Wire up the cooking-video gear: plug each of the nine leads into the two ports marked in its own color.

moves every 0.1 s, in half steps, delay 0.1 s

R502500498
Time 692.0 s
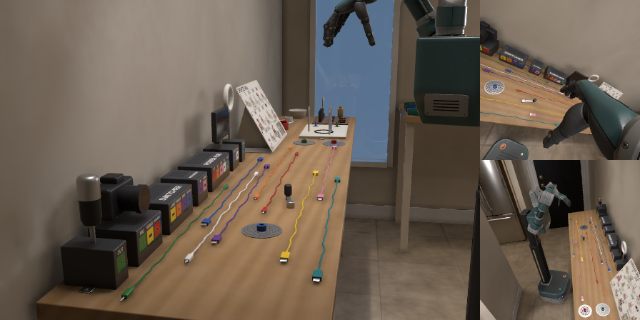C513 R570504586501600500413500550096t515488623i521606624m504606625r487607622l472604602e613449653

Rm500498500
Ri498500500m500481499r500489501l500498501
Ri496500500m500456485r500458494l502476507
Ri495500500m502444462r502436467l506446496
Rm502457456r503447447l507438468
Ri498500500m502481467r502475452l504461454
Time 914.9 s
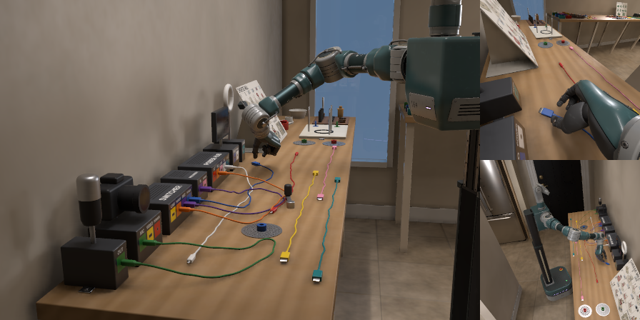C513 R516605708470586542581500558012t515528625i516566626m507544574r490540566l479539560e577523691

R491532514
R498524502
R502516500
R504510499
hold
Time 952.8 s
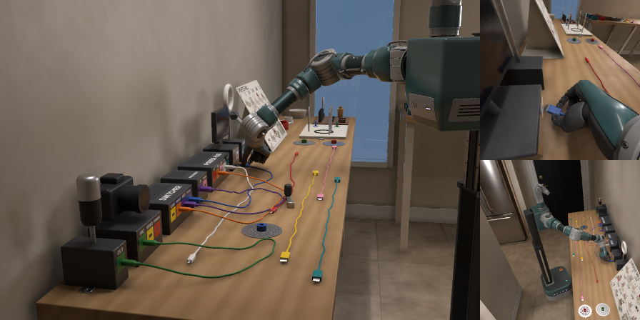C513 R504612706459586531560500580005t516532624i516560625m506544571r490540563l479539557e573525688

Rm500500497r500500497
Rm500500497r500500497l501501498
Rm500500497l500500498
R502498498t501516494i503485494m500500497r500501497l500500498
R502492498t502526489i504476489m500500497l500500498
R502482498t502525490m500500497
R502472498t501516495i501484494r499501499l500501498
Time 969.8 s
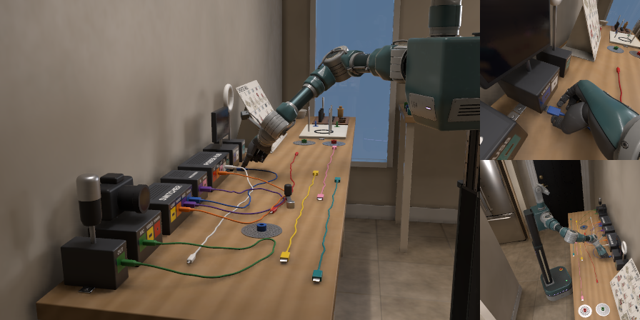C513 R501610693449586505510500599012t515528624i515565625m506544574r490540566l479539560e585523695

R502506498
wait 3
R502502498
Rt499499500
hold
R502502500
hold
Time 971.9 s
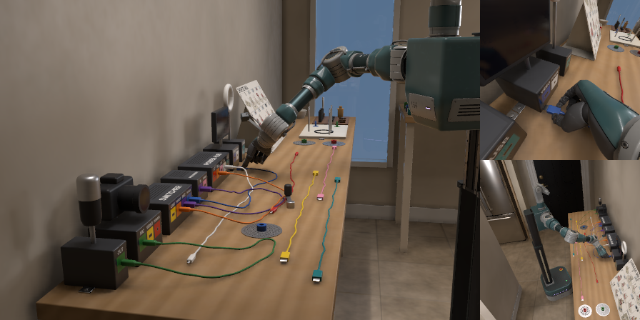C513 R501611693449586505511500599004t516534624i515561625m506544572r490540563l479539557e584523694

R504470497t501512496i502488495m500500497
Rm500500497r500500497
Ri501488496m500500497r500500497l500500498
Rm500500497l500500498
hold
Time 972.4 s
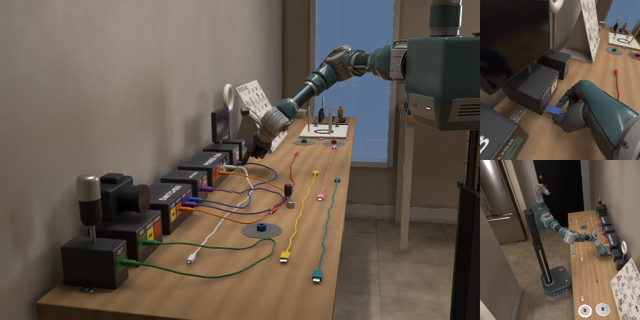C513 R502606693449586505511500599005t515533624i516561625m507544567r490540559l479539554e587523695

R502496500t502512496m500500497r500501498l500501498
R504488499
R504476499500502500500
R508458498502506500500m500501499r499501499l500501499
R510442500502510502500
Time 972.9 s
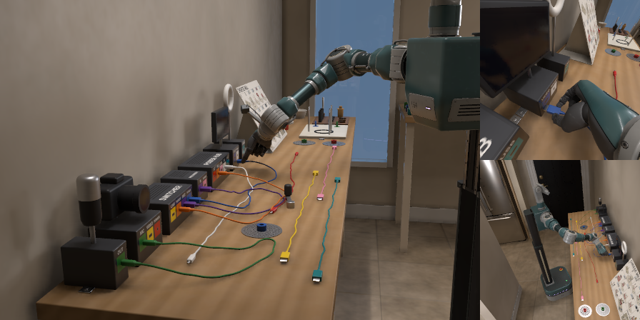C513 R502604693449586506511500599005t516533624i515561625m507544564r491541557l479540552e588522696

R512426500502510502500
R513418502500512500500r500502499l500501500
R513416502500512500500
R513426502502512500500t502515495i503484494
R508452500502510500500t502518494i503481493
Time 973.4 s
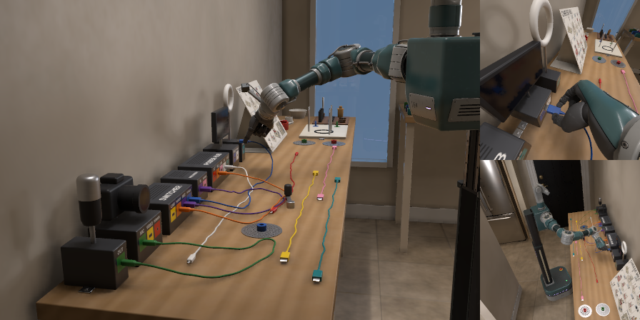C513 R505585694450586511521499598005t516533624i515561625m507545563r490543556l478542551e594520698

R506482501502508500500t503521492i504479491
R504518501t502514496i502486496m500500499l500500499
R504546499500502500500t502512496i502488496
R502566498
R502570498e472504493
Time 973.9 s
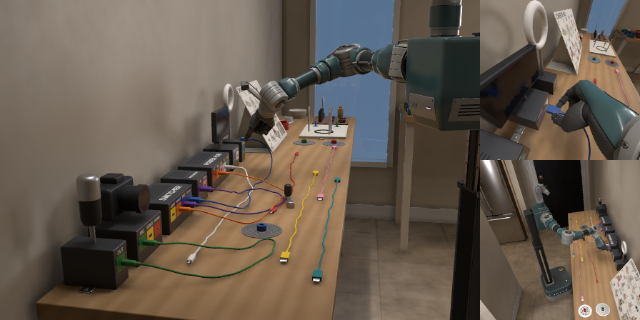C513 R505587695451586514526498597005t516533624i516561625m507545562r490543556l478542550e593520698

R502564498e472500493
R502554498
R502538500t501512496l501500501
R504524499
R504510499
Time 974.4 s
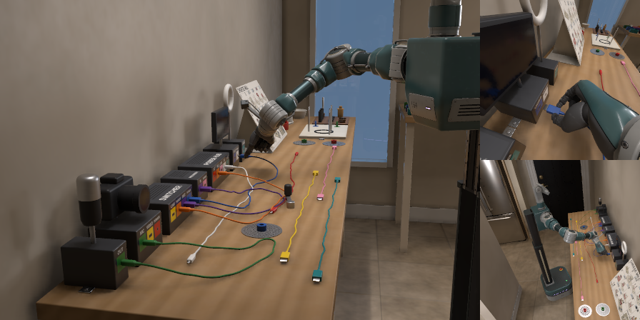C513 R505601695451586515526498597005t517533624i516561625m507545562r490543556l478542551e587521696

hold
R502498498
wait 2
R498498498502498498500t501515496i502485495
R494496499502496498500t501515495
R492496500502494498500t501516495
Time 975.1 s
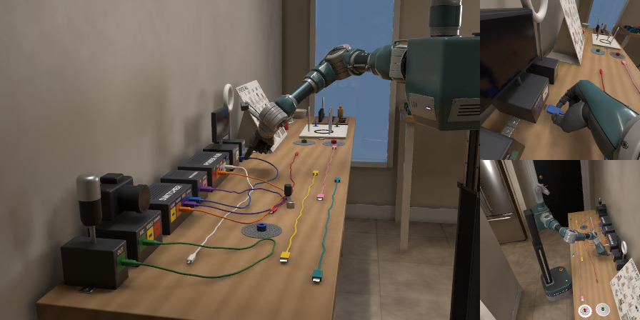C513 R505602695451586515525498597005t516533624i516561625m507545562r490543556l478542551e586521695

R492496500502494498500i503484494
R496496499502496498500
hold
hold
hold
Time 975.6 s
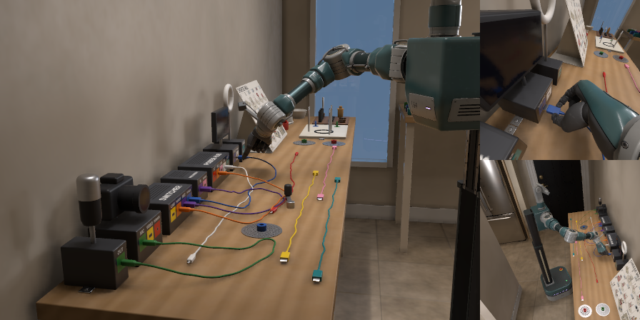C513 R503601695452587514522497598005t516533624i516561625m507545562r490543556l478542551e585521695

hold
R500500502
R498500502
R495500503
R492498502
R494498501
R496498499
